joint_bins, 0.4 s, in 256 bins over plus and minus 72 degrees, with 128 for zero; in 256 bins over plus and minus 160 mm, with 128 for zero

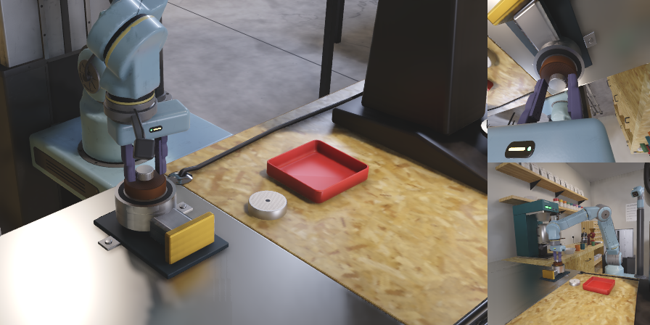R joints 1 29 -48 93 -1 81 119, 473 -276 1019, 0 0 -100, -27 -96 0, 34. Torso joints 440. Camera 1244 -851 1597, -60 62 -51, 70 71 3

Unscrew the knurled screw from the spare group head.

127 128 128 129 128 127 129 57 128
